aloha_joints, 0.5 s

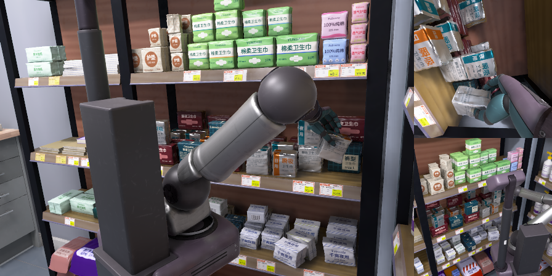R joints 82 50 96 114 -98 31 14, 582 -90 1038, 50 -37 -78, 77 60 21, 34, tips 16 21 125, 21 70 126, 4 71 125, -13 65 122, -28 66 109. Torso joints 607. Base. Camera -391 -607 1330, 64 73 -25, 74 -67 -7
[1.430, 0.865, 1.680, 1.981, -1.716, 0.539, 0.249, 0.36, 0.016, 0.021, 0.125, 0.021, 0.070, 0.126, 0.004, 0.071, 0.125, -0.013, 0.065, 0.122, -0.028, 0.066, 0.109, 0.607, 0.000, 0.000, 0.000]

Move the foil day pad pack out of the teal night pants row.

[1.531, 1.069, 1.983, 2.125, -1.334, 0.550, -0.417, 0.20, 0.015, 0.026, 0.124, 0.021, 0.069, 0.126, 0.004, 0.070, 0.125, -0.013, 0.065, 0.122, -0.028, 0.066, 0.109, 0.606, 0.000, 0.000, 0.000]
